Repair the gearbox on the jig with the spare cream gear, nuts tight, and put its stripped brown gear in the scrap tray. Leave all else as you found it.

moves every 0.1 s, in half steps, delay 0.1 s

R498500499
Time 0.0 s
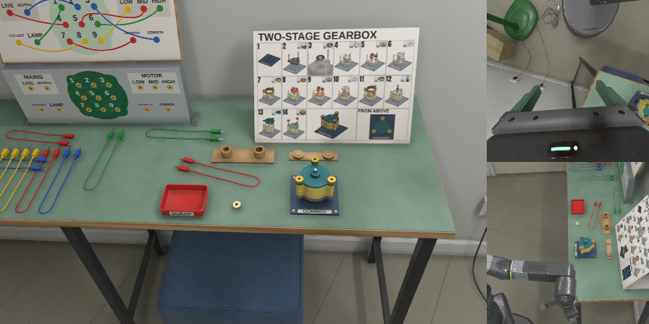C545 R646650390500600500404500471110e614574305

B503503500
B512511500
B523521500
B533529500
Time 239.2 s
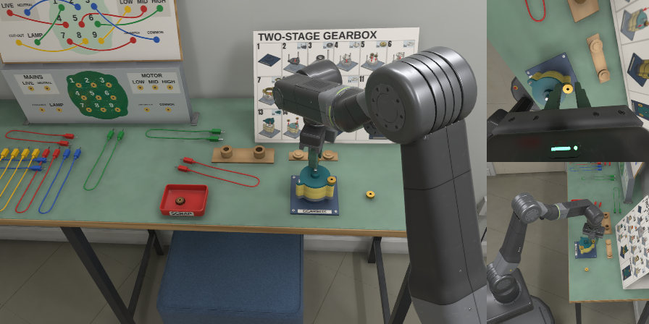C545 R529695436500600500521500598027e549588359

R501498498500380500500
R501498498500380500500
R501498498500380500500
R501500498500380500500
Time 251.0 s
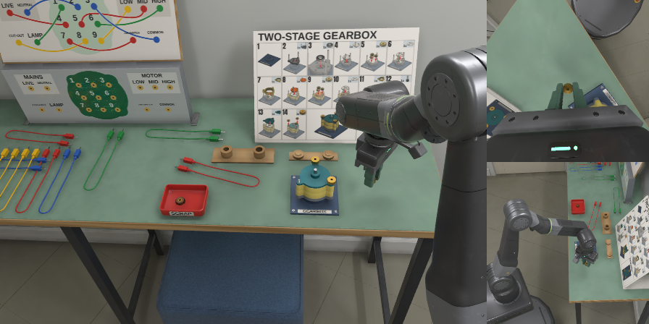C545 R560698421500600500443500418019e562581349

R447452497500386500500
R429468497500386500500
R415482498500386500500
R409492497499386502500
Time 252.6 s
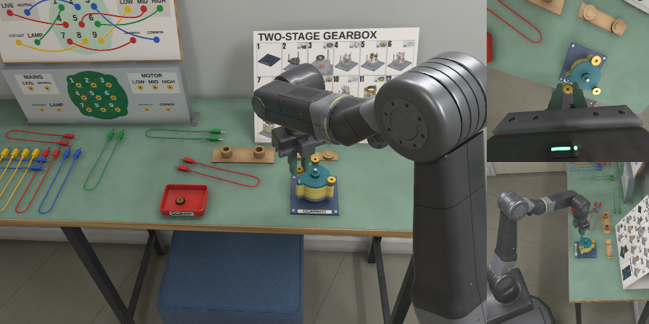C545 R518686420500600500594500534019e548582345

hold
hold
R503498499
hold
R503500499
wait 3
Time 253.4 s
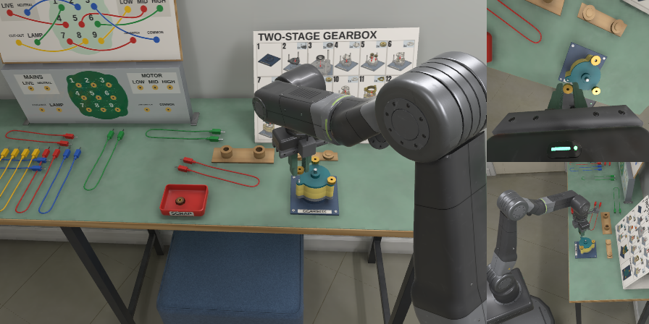C545 R518686420500600500594500534019e548582345

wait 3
R500502500
R499506502
R500516500
R503522499
R503526499
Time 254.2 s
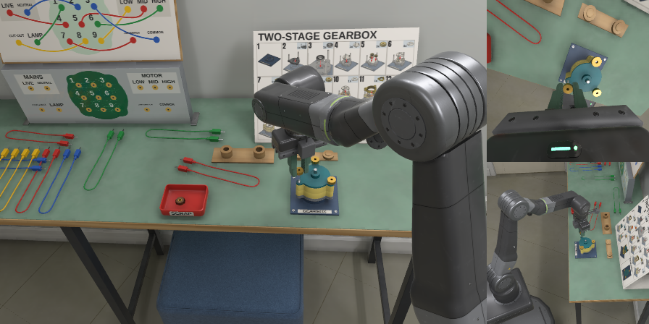C545 R518689421500600500594500534019e547583347

R501524498
R501518498
R501510498
R501504498
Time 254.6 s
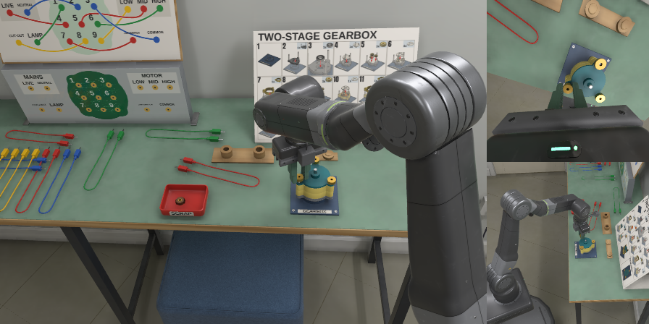C545 R518694421500600500594500534019e546584349

hold
hold
R501500498500550500500
R503500499500600500500
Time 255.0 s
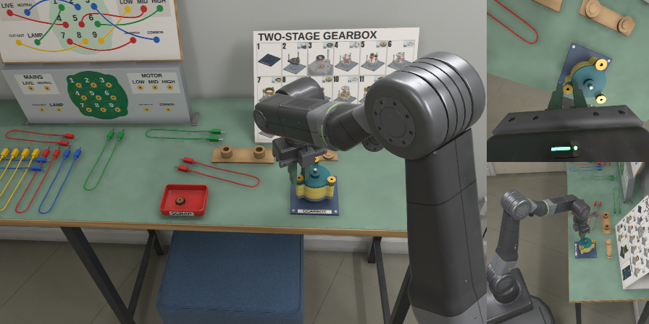C545 R518694421500600500598500520019e546584349

R503500499500618500500
R503500499500618500500
R502500496498618499500
R502500496498620499500
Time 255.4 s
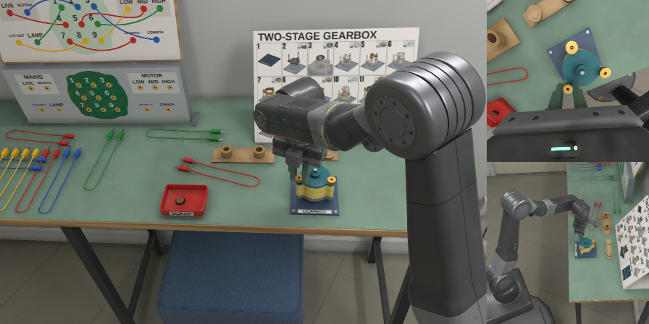C545 R518694421500600500577500436019e546584349

R502500496500620500500
R502500496500620500500
R501500498500620500500
R501500498500618500500
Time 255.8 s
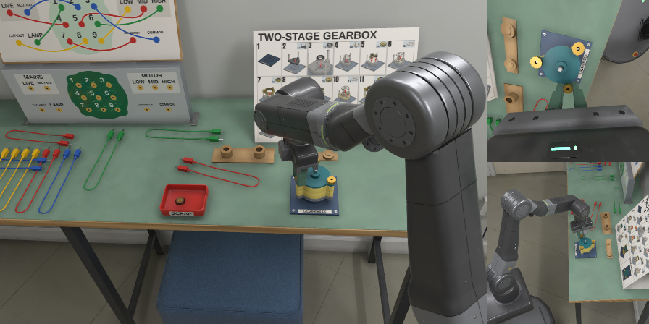C545 R518694421500600500497500400019e546584349

R501500498500618500500
R501500498500620500500
R501500498500620500500
R501500498500620500500
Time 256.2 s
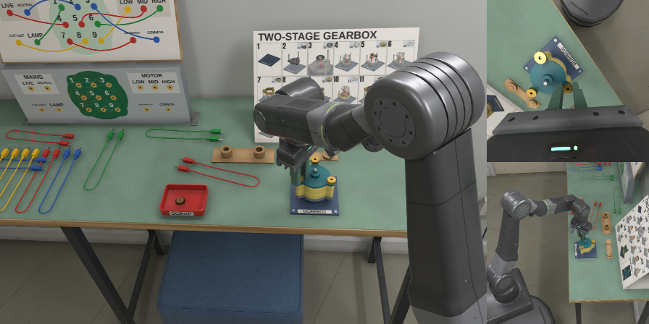C545 R518694420500600500428500431019e546584349

R501500498500620500500
R501500498500618500500
R501500498500618500500
R501500498502620501500
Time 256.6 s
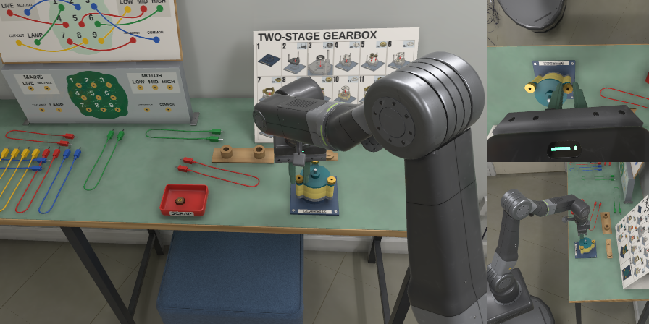C545 R518694420500600500401500513019e546584349

R501500498502620501500
R501500498500620500500
R501500498500620500500
R501500498500620500500
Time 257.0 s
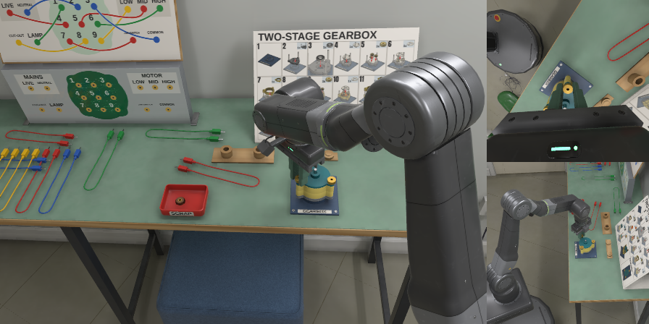C545 R518694420500600500449500586019e546584349

R503500499500618500500
R503500499500610500514
R503500499500570500508
R501500498500526500500
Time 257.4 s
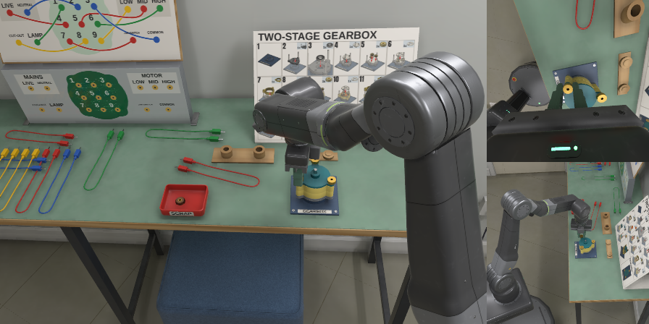C545 R518694421500600500531500595019e546584349

hold
hold
hold
hold
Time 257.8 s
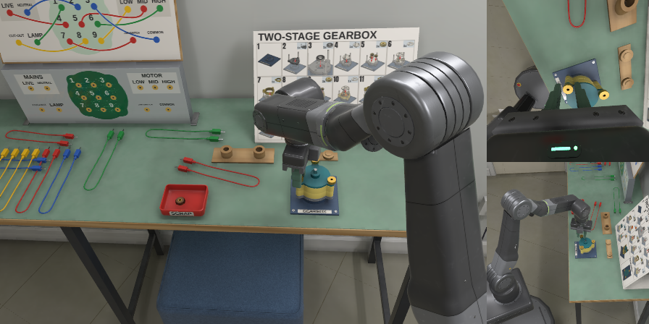C545 R518695421500600500533500594027e546584349

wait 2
R503498499500450500500
R503498499502400501500
R501500498502382501500
R501498498500380500500
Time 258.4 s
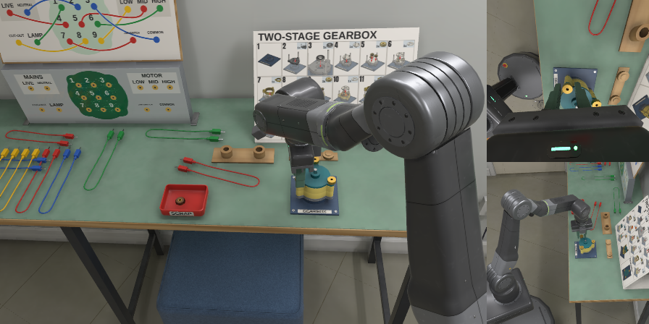C545 R518694421500600500486500599027e546584349

R501498498500380500500
R501498498500382500500
R502498496500382500500
R501500498500380500500
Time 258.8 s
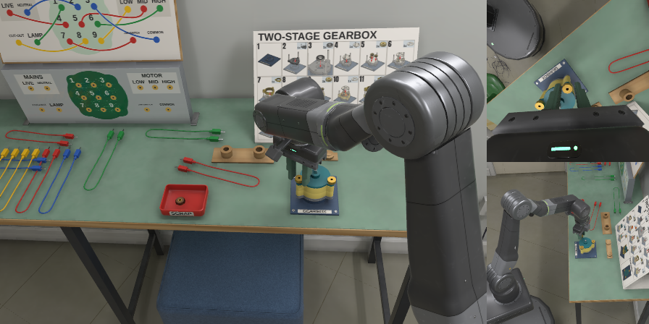C545 R518694421500600500414500551027e546584349

R503500499500380500500
R503498499500380500500
R501498498500382500500
R501498498500382500500
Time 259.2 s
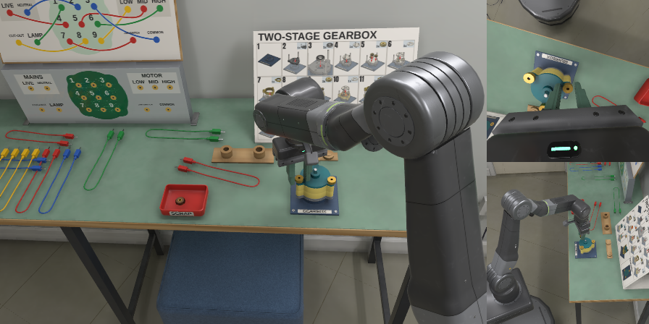C545 R518694421500600500411500454027e546584349

R501498498500380500500
R501498498500380500500
R501498498500380500500
R501498498502380501500
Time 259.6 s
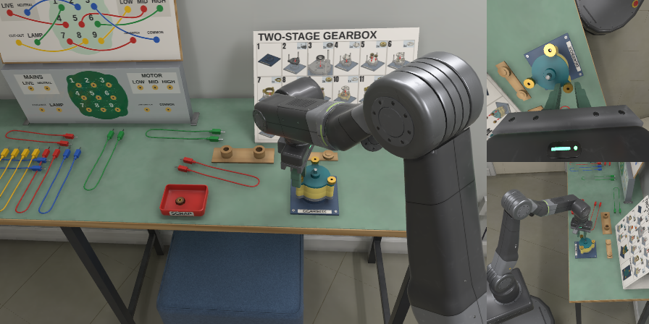C545 R518694421500600499470500405027e546584349

R504498497502382501500
R504498497500382500500
R501498498500380500500
R501498498500380500500
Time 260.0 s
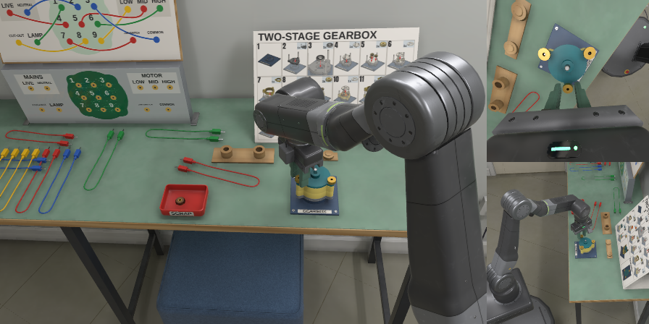C545 R518694421500600500556500417027e546584349

R501498498500382500500
R501498498500382500500
R501500498500380500500
R501498498502388501474
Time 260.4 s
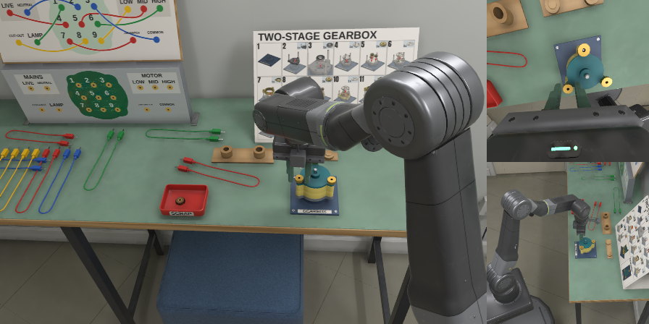C545 R518694421501600500600499503027e546584349

R503498499502430501500
R503498499500476500500
hold
hold
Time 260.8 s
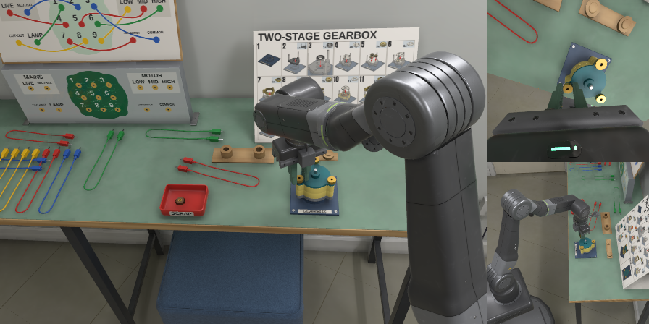C545 R518694421500600500594500534019e546584349

hold
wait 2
R501500498500550500500
R501500498500600500500
R502500496500618500500
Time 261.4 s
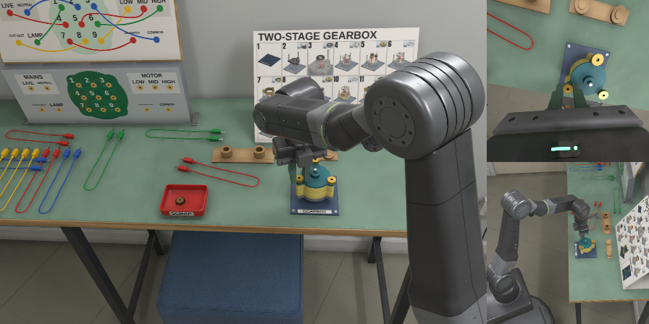C545 R518694421500600500600500509019e546584349

R501500498500618500500
R501500498500618500500
R501500498500620500500
R501500498500620500500
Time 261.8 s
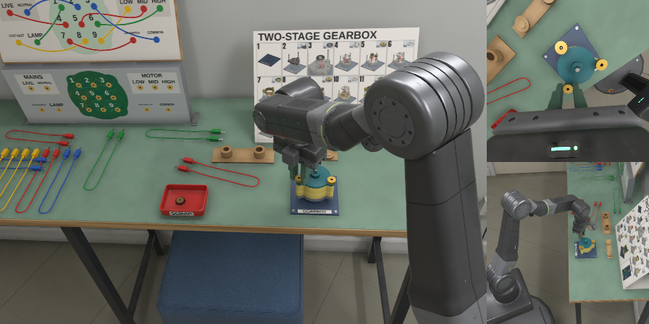C545 R518694421500600500569500428019e546584349

R501500498500620500500
R501500498500618500500
R501500498500618500500
R501500498500620500500
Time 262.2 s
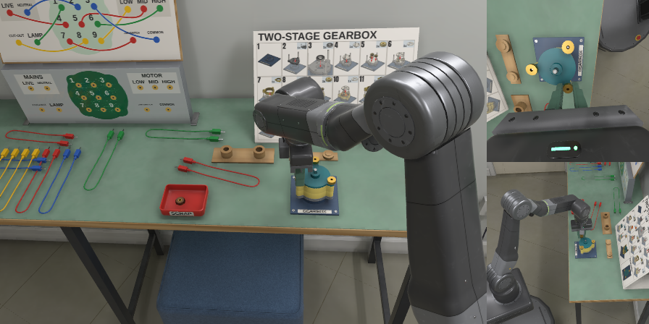C545 R518694420500600500487500401019e546584349

R501500498500620500500
R501500498500620500500
R501500498500620500500
R501500498500618500500
